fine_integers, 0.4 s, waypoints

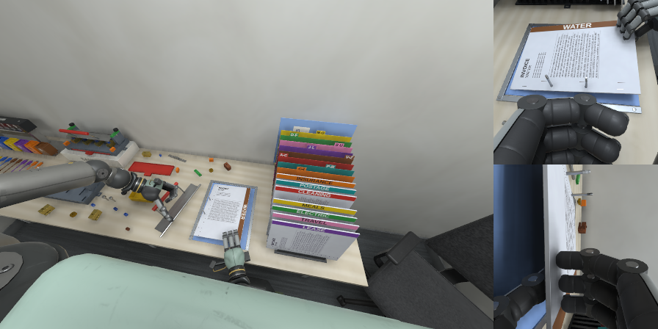R 347 127 61, 90 39 -17, 15 10 98, 1, tips 0 -27 143, 23 -8 131, 0 -8 129, -23 -8 127. L 420 364 154, 14 -76 -64, -99 -7 -13, 55, tips 0 94 133, 23 22 98, 0 22 98, -23 22 98. Base. Head 10 50. Camera 128 17 797, 63 11 -77, 17 -98 0
34707,12718,6070,10576,16667,13726,149,0,-2742,14348,2303,-800,13107,0,-823,12872,-2303,-845,12748,42011,36359,15357,17594,-17393,9511,5494,0,9435,13311,2303,2160,9758,0,2171,9780,-2303,2171,9780,0,0,0,1758,8723

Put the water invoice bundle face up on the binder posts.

34700,12728,6089,10558,16647,13741,1410,0,-2876,14440,2303,277,13844,0,299,13671,-2303,384,13646,42010,36365,15353,17594,-17388,9509,5501,0,9460,13291,2303,2164,9813,0,2175,9827,-2303,2175,9827,2,-2,1,1756,8720
